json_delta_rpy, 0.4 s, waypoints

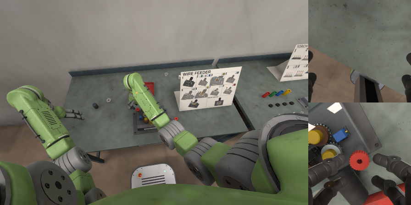R 512 36 128, 0 0 -100, 50 86 0, 37, tips 19 -26 147, 18 27 146, -18 25 147, -18 -25 146. L 419 423 205, 0 0 -100, 49 -87 0, 126, tips 18 74 147, 18 -74 147, -18 -74 147, -18 74 147. Base. Head -8 58. Camera 102 -8 830, 52 -8 -85, -14 -99 0

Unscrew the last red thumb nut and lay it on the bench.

{"right": {"position": {"x": -6.8, "y": -6.8, "z": 0.0}, "rotation": {"roll": -0.1, "pitch": 0.0, "yaw": -34.5}, "thumb": {"thumb_x": 0.0, "thumb_y": -0.6, "thumb_z": -0.1}, "index": {"index_x": 0.0, "index_y": 0.1, "index_z": -0.1}, "middle": {"middle_x": 0.0, "middle_y": 0.0, "middle_z": -0.2}, "ring": {"ring_x": 0.0, "ring_y": 0.4, "ring_z": -0.3}}, "base": {"forward": 0.1, "left": 0.0, "turn_left": 0.0}, "head": {"pan": -0.1, "tilt": -0.2}}
